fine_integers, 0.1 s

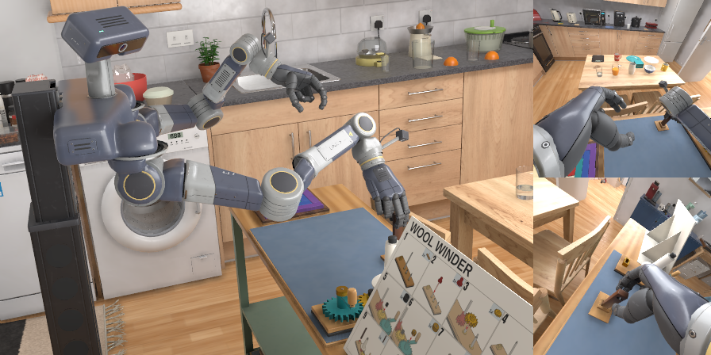R 690 -247 125, 13 0 -99, 0 -100 0, 24, tips 15 27 124, 23 66 126, 6 65 126, -10 41 66, -22 40 59. L 591 39 358, 9 -65 -76, -99 -14 0, 50, tips 15 -15 124, 24 -79 125, 6 -80 125, -10 -40 66, -22 -39 59. Base. Camera 25 -1522 782, 25 90 -35, 95 -29 -7
69012,-24730,12467,31344,-19,2109,2361,1536,2657,12434,2346,6576,12555,618,6460,12570,-985,4071,6561,-2154,3954,5935,59081,3906,35813,19476,-16956,7238,4973,1513,-1469,12385,2400,-7930,12527,638,-7954,12505,-990,-4002,6595,-2158,-3945,5918,0,0,0

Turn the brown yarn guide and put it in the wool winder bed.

69207,-24872,11509,31377,-26,2156,1481,1536,3057,12434,2346,5976,12555,618,5860,12570,-987,4083,6537,-2136,3954,5938,59041,3897,35827,19474,-16964,7244,4966,1519,-1478,12386,2396,-7935,12525,639,-7950,12509,-994,-3994,6593,-2129,-3941,5863,-2,-2,-3
